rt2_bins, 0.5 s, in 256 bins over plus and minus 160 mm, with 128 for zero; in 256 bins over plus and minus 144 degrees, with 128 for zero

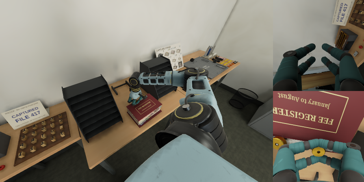R 421 -413 83, 0 1 -100, 0 100 1, 0, tips 19 -3 108, 19 4 108, -19 3 107, -19 -3 107. L 550 300 333, 98 0 -17, -17 0 -98, 13, tips 19 15 131, 19 -15 131, -19 -15 131, -19 15 131. Base. Head -49 43. Camera 107 -63 645, 48 -55 -68, -75 -66 0

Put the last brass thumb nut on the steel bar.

0 128 128 128 128 128 74 255 128 128 129 128 129 129 128 129 129 128 128 128 128 128 128 128 128 128 224 128 128 128 128 128 128 128 128 128 128 128 128 128 128 128 128 128
